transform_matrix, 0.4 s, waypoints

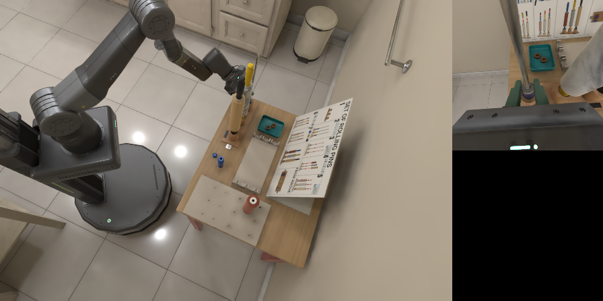R 754 80 109, 60 -45 -66, -60 -80 0, 22. Base. Camera 454 -541 1092, 13 36 -92, 97 -24 4
matrix: 0.531 -0.601 0.597 0.754 -0.399 -0.799 -0.449 0.080 0.747 0.000 -0.664 0.109; gripper: 0.022
base: 0.000 0.000 0.000

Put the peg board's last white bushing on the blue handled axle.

matrix: 0.526 -0.611 0.592 0.754 -0.407 -0.792 -0.456 0.080 0.747 -0.001 -0.665 0.109; gripper: 0.042
base: 0.000 -0.001 0.000
